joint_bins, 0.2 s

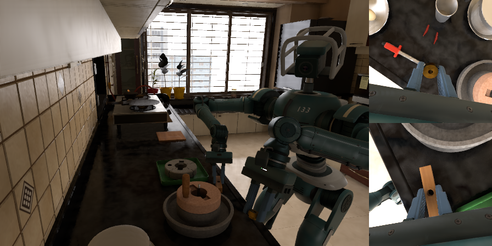R joints 86 47 -100 123 -110 55 21, 405 -78 32, 23 39 -89, 86 -50 0, 22. L joints 91 51 -76 89 -106 89 46, 581 304 185, 38 6 -92, 17 -99 1, 27. Torso joints 346. Base. Camera 967 672 552, -45 -85 -28, -89 46 1

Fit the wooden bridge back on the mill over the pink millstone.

141 125 138 122 157 137 103 1 128 128 128 128 128 128 128 0 128 128 128 128
